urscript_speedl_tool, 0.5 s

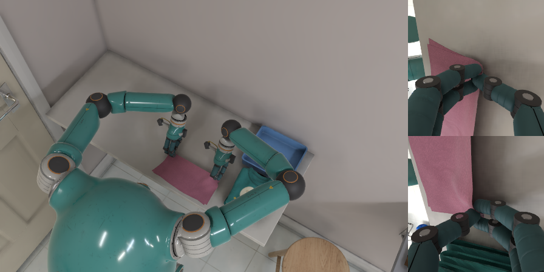R 53 1450 684, -21 92 -33, 49 39 78, 0, tips 0 -4 142, 12 6 145, -12 3 143. L -119 1450 789, -19 92 -35, 48 40 78, 0, tips 0 5 142, 12 -2 144, -12 -4 145. Base. Camera 2280, 0 86 51, 100 -1 0

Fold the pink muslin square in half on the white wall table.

speedl(in_tool([0.004, 0.016, -0.006, -0.01, -0.02, -0.07]), a=5) # right
rq_move(255) # right
set_thumb([0.000, 0.000, 0.000]) # right
set_index([0.000, 0.000, 0.000]) # right
set_middle([0.000, 0.000, 0.000]) # right
speedl(in_tool([0.003, 0.005, -0.002, -0.02, -0.02, -0.06]), a=5) # left
rq_move(255) # left
set_thumb([0.000, 0.000, 0.000]) # left
set_index([0.000, 0.000, 0.000]) # left
set_middle([0.000, 0.000, 0.000]) # left
set_base([0.000, 0.000, 0.000])
